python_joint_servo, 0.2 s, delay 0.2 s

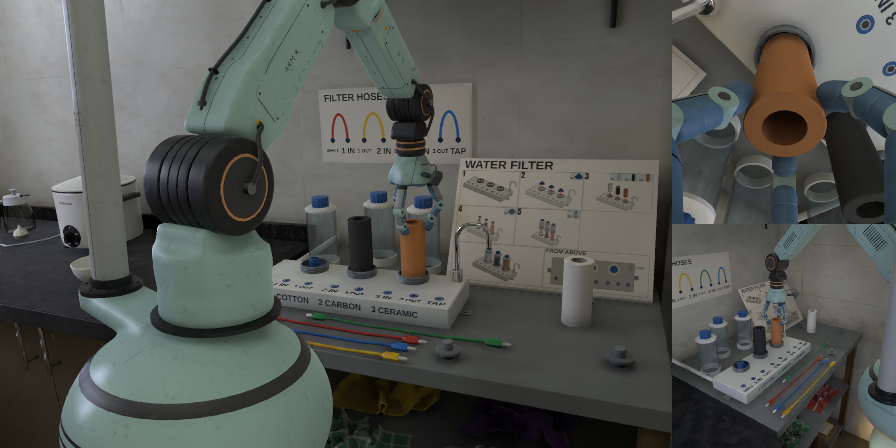R joints -12 35 94 0 45 -118, 528 112 168, 1 1 -100, -64 77 0, 47, tips 0 -30 147, 27 16 146, -28 17 147. Torso joints 318. Base. Camera -372 -605 495, 66 70 -27, 71 -70 -6
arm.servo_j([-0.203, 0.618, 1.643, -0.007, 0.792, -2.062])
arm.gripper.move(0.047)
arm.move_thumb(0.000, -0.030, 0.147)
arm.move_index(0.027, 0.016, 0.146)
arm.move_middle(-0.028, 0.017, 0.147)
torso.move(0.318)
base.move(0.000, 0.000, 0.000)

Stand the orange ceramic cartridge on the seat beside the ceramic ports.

arm.servo_j([-0.203, 0.620, 1.643, -0.008, 0.790, -2.062])
arm.gripper.move(0.068)
arm.move_thumb(0.000, -0.042, 0.147)
arm.move_index(0.036, 0.021, 0.146)
arm.move_middle(-0.037, 0.022, 0.147)
